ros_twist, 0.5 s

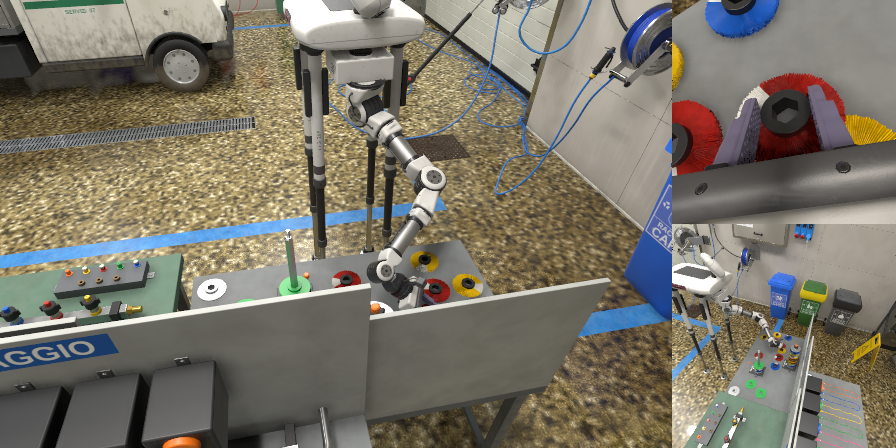R 865 64 35, 37 70 -61, 89 -47 0, 42. Base. Camera 1588 -380 1079, -75 15 -65, 21 98 -2

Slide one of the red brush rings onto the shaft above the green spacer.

twist: {linear: {x: -0.018, y: -0.029, z: 0.112}, angular: {x: 0.00, y: 0.00, z: -0.43}}
gripper: {position: 0.033}
cmd_vel: {linear: {x: 0.000, y: 0.000}, angular: {z: 0.000}}
